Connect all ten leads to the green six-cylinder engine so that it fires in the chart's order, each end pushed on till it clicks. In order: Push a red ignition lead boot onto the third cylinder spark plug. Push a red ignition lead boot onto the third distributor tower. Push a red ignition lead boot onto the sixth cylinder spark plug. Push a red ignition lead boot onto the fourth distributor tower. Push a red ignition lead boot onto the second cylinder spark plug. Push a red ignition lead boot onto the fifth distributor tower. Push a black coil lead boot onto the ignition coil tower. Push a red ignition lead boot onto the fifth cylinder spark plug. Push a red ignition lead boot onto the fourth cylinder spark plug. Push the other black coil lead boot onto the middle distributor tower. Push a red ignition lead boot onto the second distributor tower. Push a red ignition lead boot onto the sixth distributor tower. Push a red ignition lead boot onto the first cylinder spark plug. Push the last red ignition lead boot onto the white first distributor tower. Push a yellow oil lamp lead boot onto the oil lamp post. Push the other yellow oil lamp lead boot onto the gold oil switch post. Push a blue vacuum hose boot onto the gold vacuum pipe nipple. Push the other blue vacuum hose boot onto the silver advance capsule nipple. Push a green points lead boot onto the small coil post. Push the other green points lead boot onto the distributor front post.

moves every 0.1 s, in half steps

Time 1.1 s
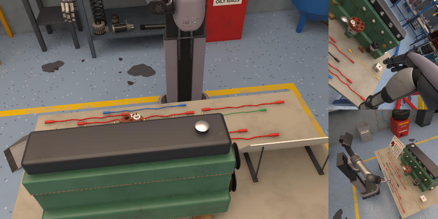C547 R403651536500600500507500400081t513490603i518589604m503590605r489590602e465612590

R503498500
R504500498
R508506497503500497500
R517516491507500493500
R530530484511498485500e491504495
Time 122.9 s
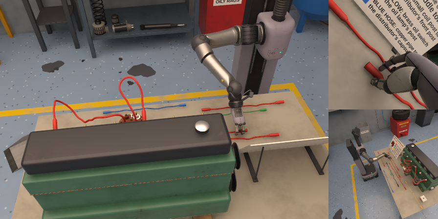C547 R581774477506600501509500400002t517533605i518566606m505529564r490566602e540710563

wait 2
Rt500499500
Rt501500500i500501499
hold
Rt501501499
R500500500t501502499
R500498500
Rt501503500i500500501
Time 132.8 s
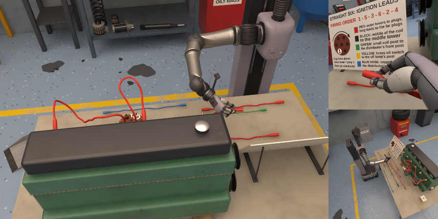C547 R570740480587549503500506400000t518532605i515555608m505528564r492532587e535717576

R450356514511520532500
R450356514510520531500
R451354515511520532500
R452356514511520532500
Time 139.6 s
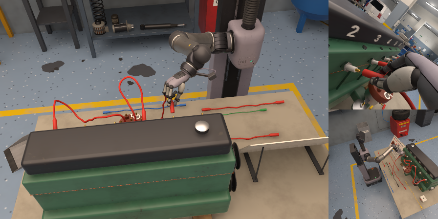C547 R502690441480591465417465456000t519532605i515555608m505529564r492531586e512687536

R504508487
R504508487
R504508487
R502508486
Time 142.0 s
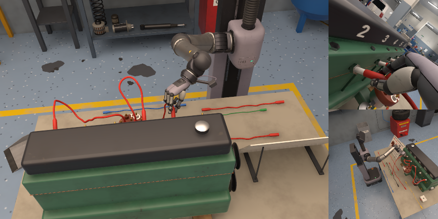C547 R502694436481592465418466455000t517531605i515553608m505528561r492527581e514688532

hold
hold
hold
R503492506500500500500t502495500i500502500r499505505
Rt506492499
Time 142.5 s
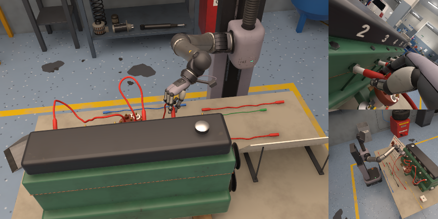C547 R502694436481592466418466455000t517530605i515554608m505528562r492528583e514688532

Rt508492499i500504501r499505505
Rt504491499i502504500r499506505
Rt497490500i502504500r499506505
Rt494493500i502504500m500500499r500506505
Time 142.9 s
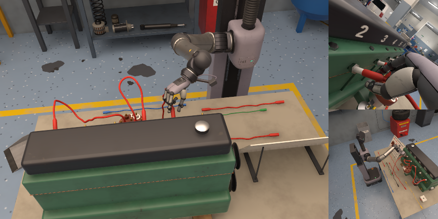C547 R503693437481592466417466455009t524522604i516557608m505529565r491533588e514688532

Rt495497501i501504500r499506505
Ri500504500r500506504
R501500501i500504500r500507504
Rt499500500i500504500r500507504
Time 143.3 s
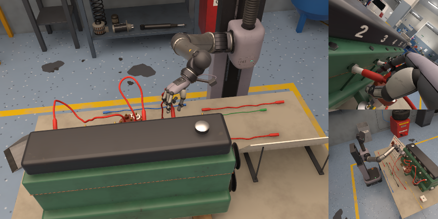C547 R502693437481592466417466455016t518517605i517562608m505529564r491541594e514688532

Ri500504500r500507504
Ri500504500r499507503
Ri501504499r499507503
Ri501504499r499508503
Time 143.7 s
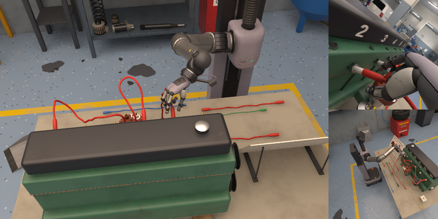C547 R502693437481592466417466455019t517517605i518567608m505529564r490550599e514688532

Ri500502499r500508502
Ri500498500r500508502
Ri500496500r500506501
hold
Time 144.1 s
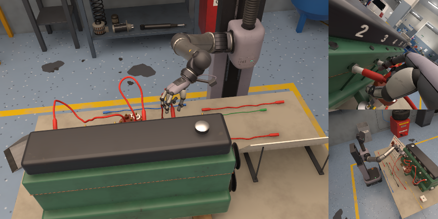C547 R502694437481592466417466455018t517517605i518567607m505529564r490559602e514688532

hold
R504494501i500499499
R506490500
R510480501i500499499
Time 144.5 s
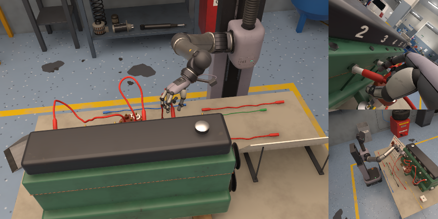C547 R503693437481592466417466455017t517517605i518564606m505529564r490561602e515688532

R516470501i500497499
R525454499
R531444499
R527452500
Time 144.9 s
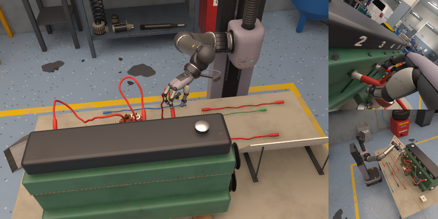C547 R506687436481592466417466455016t517517605i518562605m505529564r490561602e518685531

hold
R507486501
hold
hold
hold
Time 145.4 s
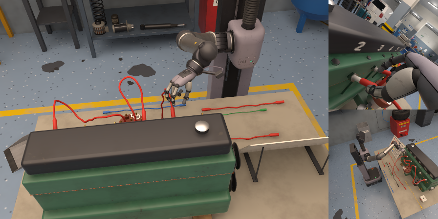C547 R507684436481592466417466455016t517517605i518562605m505529564r490561602e520683530

R500500527503486508500t495503500i502497500m500503517r500485492
R498502552505474518500m501526540r502471465
R497504578507462525500m501529538r502476459
R496506588508458527500m501522520e413544580
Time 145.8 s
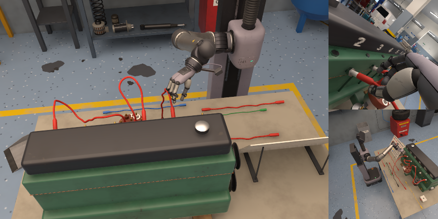C547 R507684442478591465425461446021t513519605i520559605m505546599r491534572e513685536

R499508591508458527500m501512506r500499487e420554579
R497508589510458528500m500505502r500499494
R497506589510458528500r500500496
R496506591511456529500r500501497
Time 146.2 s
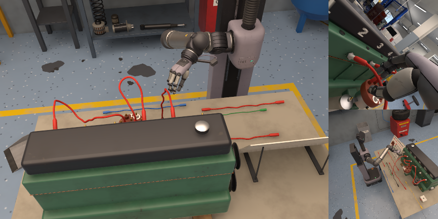C547 R506686455473589464445455429026t512520605i520559605m505558605r492533557e502693548

R497506589513456528500
R496508588513458528500
R497508587513458528500
R497510587514458529500
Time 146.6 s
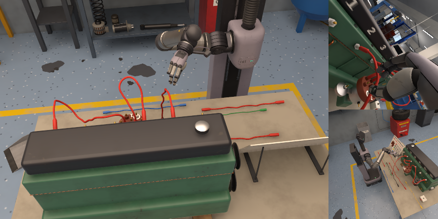C547 R505687467468587463467453418026t512520605i520559605m505559605r492534556e495703558

R497516578514458529500
R498528568517460529500
R498546552517460529500
R500562538517460529500
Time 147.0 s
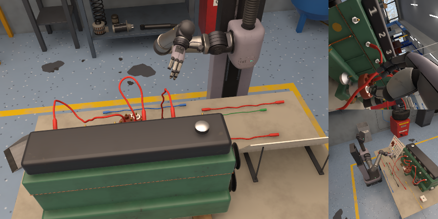C547 R504691480463585462497458409026t512520605i520559605m505559605r491534556e492714565

R501574528517460529500e495566541
R501582523517460529500e499562543
R502584521518462530500e501562544
R501586520518462530500
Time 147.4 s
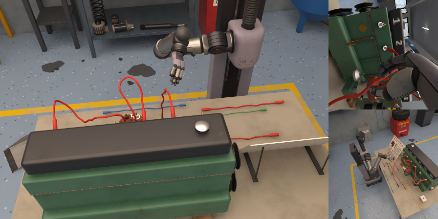C547 R504703484458582461522467408026t512520605i520559605m505559605r491534556e492724571

R502586518518462530500
R502586518520462529500
R502586518520462529500
R502586518521462530500
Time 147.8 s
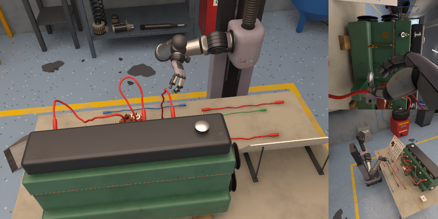C547 R503716487453579460545482412026t512520605i520559605m505559605r491534556e493733577

R502584518521462530500
R502586518521464530500
R502586518521464530500
R502586518523464532500
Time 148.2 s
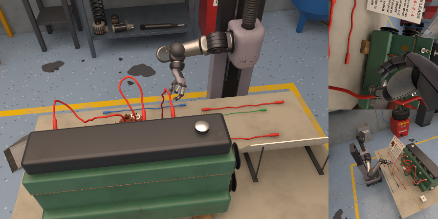C547 R503730490448575459563500422026t512520605i520559605m505559605r491534556e495738582

R502584518524464530500
R502586518524466530500
R501586520524466530500
R501586520526466531500e508510524
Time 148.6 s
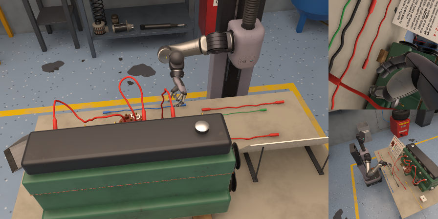C547 R503741492445572458573518434026t512520605i520559605m505559605r492534556e496741587

R501586520526466531500e507506520
R502580518524468530500e505500515
R502560513518476522500e502500513
hold
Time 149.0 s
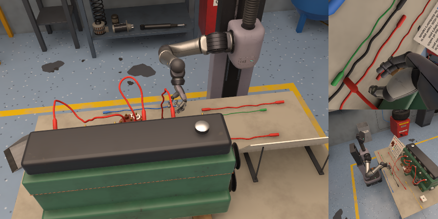C547 R503755496440568457579540454026t512520605i520559605m505559605r491534556e497741590

hold
hold
hold
hold
R487500499498498487500
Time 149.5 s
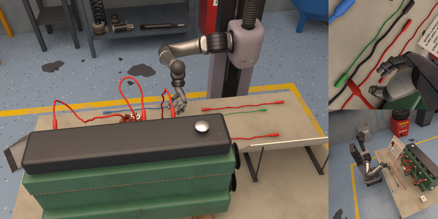C547 R503757496440567457579543456026t512520605i520559605m505559605r491534556e497741590

R472502498495496473500
R457504499491496462500
R452504499488494457500
R452504499487494455500
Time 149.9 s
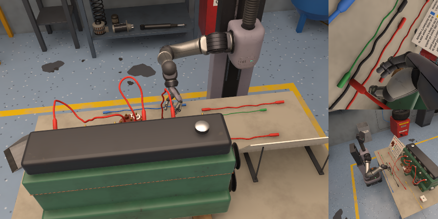C547 R498758496453575453586528457026t512520605i520559605m505559605r491534556e499744592

R455502499487494458500
R467502500490496469500
R482500499
hold
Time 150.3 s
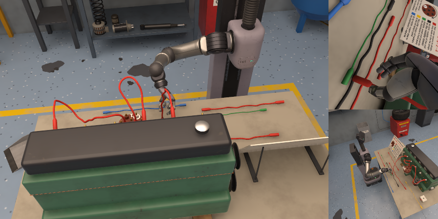C547 R493759496468579447591508458026t512520605i520559605m505559605r492534556e500747592

hold
hold
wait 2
R499522499496498502500t500498500i500502500m500502500
R497540497492496503500e516524509
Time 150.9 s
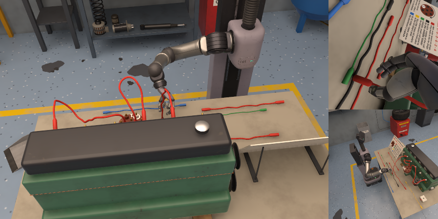C547 R492759496469579447591508458026t512520605i520559605m505559605r492534556e500748593

R493548493492496503500m500502500
R491540486
R490528478496498502500
R490520475
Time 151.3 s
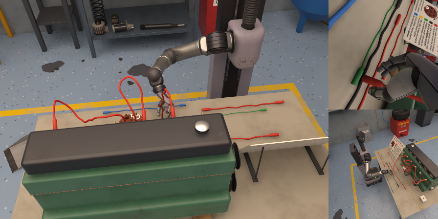C547 R491766494469577443591507460030t512518605i520561605m505561605r491534556e502750593

R492512479
hold
hold
hold
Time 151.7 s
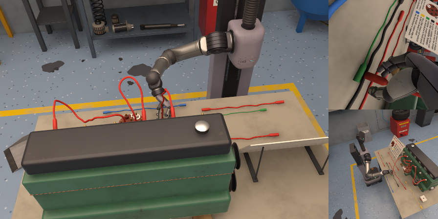C547 R490768491469576443592507460030t512518605i520561605m505561605r491534556e501750591

hold
Rt502513500i498494500m498492500r500499495
Rt502515499
Rt502516499i498494500r500498495
Ri499494500m500497500r500498497
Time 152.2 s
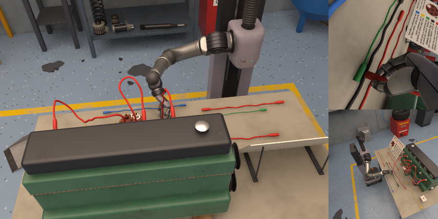C547 R490767491469576443591507460011t514531604i518555606m503554606r492532551e501750591

Rt501509499m500498500r500499498
Rt500512497i499492499m500496499
Rt500516495i499490498m500494498
Rm500493497
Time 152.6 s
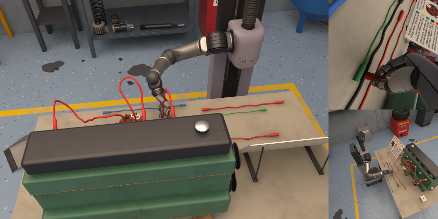C547 R490767491469576443591507460008t513533605i517554607m503554606r492532549e501750591

Rt500513495m500491496
Rt499511495
hold
hold
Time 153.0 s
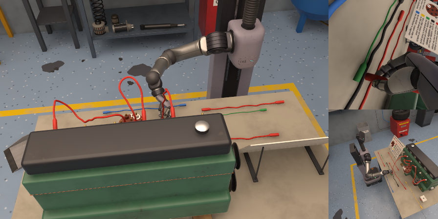C547 R490768491469576443591507460008t513532605i517553607m502552605r492532549e501750591

hold
R508474500500498500500
R517452499503494500500
R537430495506486500500e482476475
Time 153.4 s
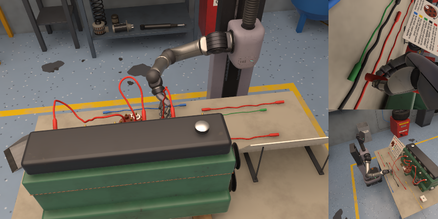C547 R491764491470576443592507462008t513532605i517553607m502552605r492532549e500749591

R559422492510478498500
R583416489513468498500
R598414487515462498500
R607412487518458498500
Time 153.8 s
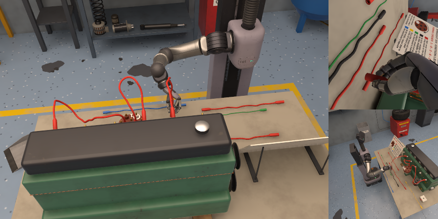C547 R503751490480580444597508478008t513532605i517553607m502552605r492532549e496743585

R611412485515456498500
R613414486514454497500
R613414486511454497500
R611414488511452497500
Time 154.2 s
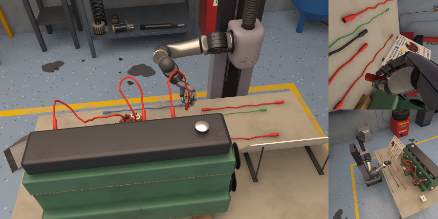C547 R521738487495585447600508502008t513532605i517553607m502552605r492532549e492731574

R613412486510452495500
R613414486508452494500
R613414486505454494500
R611414485503454494500
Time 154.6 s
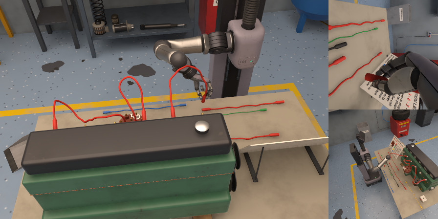C547 R538725485510587451596505527008t513532605i517553607m502552605r492532549e492716563

R611414485501454493500
R613414486500452492500
R607420487500454492500
R582440491500466494500
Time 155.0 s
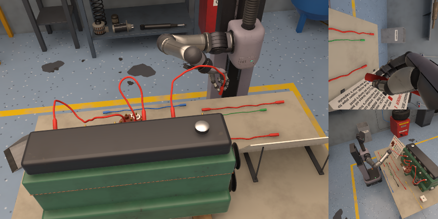C547 R553713483523586455588501548008t513532605i517553607m502552605r492532549e498701552

hold
R521486498499492499500
R507494501
hold
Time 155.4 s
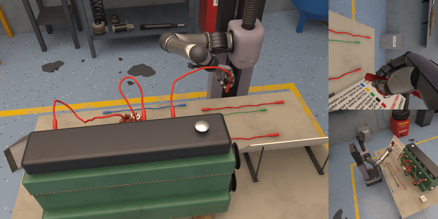C547 R559709482528586457583500555008t513532605i517553607m502552605r492532549e501696548

hold
hold
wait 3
B500496500
B501489500
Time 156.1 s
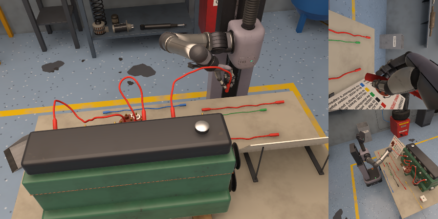C547 R559709482528586457583501555008t513532605i517553607m502552605r492532549e500696548

B502480500
B503471500
B504463500
B504455499
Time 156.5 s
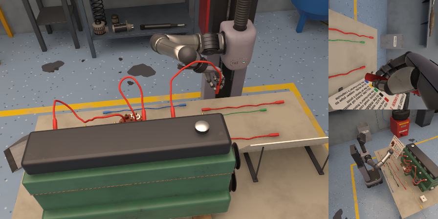C547 R546709480528586457583501555008t513532605i517553607m502552605r492532549e489696546

B505448499
B506442500
B506437500
B506433499
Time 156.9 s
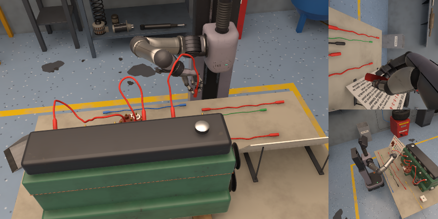C547 R522709475528586457584501555008t513532605i517553607m502552605r492532549e467696542

B507429499
B508427499
R501500499 B507426500
B507426500
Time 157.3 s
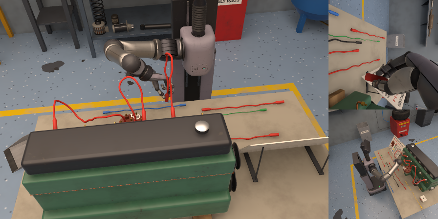C547 R492709470528586457584501555008t513532605i517553607m502552605r492532549e437696537

B507427500
B507429499
B507433499
B506437499
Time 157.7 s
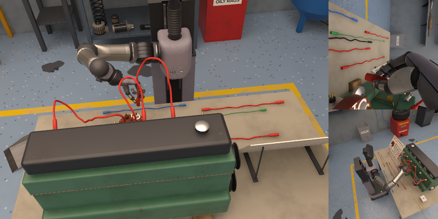C547 R463709465528586457584500555008t513531605i517553607m502552605r492532549e408696532

B505442500
B505448500
B505456500
B504464499
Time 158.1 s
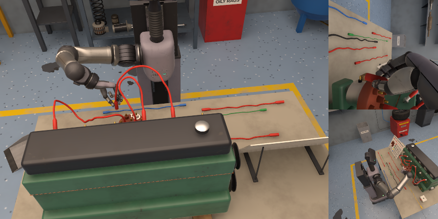C547 R444709462528586457584500555008t512531605i517553607m502552605r492532549e387696528

B503472500
B502480500
B501489500
hold
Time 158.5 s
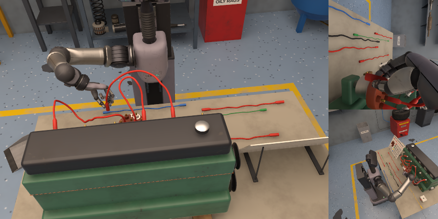C547 R436709460528586457584500555008t512531605i517553607m502552605r492532549e378696526

hold
hold
hold
hold
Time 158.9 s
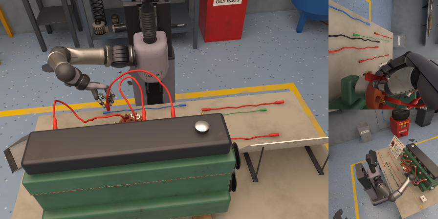C547 R436709460528586457584501555008t512531605i517553607m502552605r492532549e378696526

R520488475499490499500
R539476449496478496500
R555466425494468495500
R561462415493464493500
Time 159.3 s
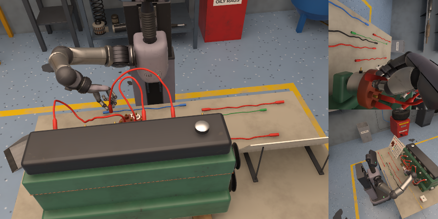C547 R441706453534585459577500564008t512531605i517553607m502552605r492532549e383692520

R563462414491464492500
R561464418491464492500
R548474441494474495500
R530484467
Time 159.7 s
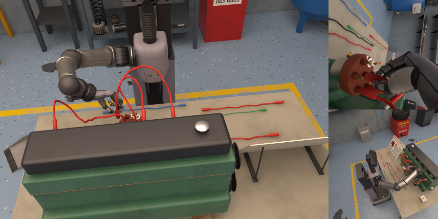C547 R450701441544582463565500576008t512531605i517553607m502552605r492532549e398686506

hold
hold
hold
hold
R504504501498500496500
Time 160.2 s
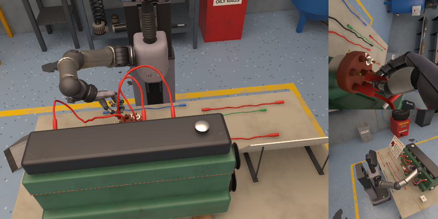C547 R450700440545581463564500577008t512531605i517553607m502552605r492532549e400686504

R504510504497500492500
R504516504495500490500
R504516504497500492500
R503514503
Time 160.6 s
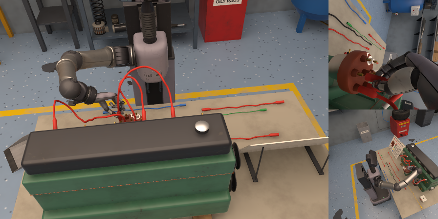C547 R451703440548579461564499577008t512531605i517553606m502552605r492532549e398688505

R504514501
R503514503
R501516501
R501516501
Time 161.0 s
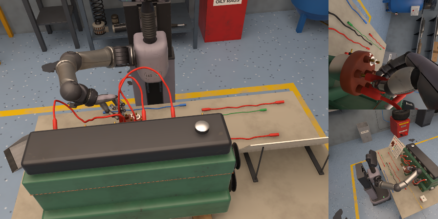C547 R451705440549578461564498577008t512531605i517552606m502552605r492532549e396689505

R501516501
hold
R503510500
hold
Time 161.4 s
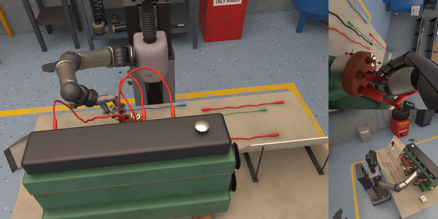C547 R451706441549578461564498577008t511531605i517552606m502552605r492532549e396689505

hold
hold
hold
Rt501503499i500494498m502501500r500500502
Rt503513496i502491497m503495498r500502505
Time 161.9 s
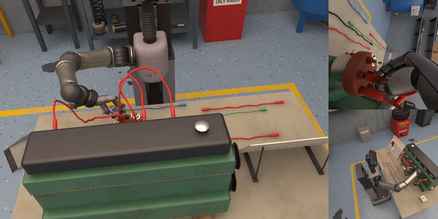C547 R451706441549578461564498577009t511530605i517552606m503552605r492532549e396689505

Rt504524490i501486495m502490496r500503503
Rt505532484i499482493m500485493r500502500
Rr500500498
Ri497483493r500500498
